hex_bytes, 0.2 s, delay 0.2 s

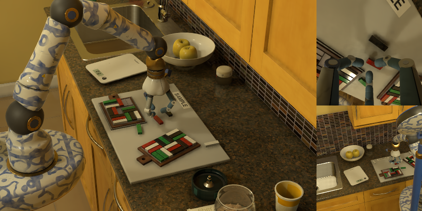R -14 1020 1530, -1 100 -1, 53 0 -85, 28, tips 0 -22 133, 19 11 132, -19 11 133. Base. Camera 1056, 0 54 84, 100 1 0

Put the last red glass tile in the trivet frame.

8008008008027F6806CD6800800800800800800800800800800800800
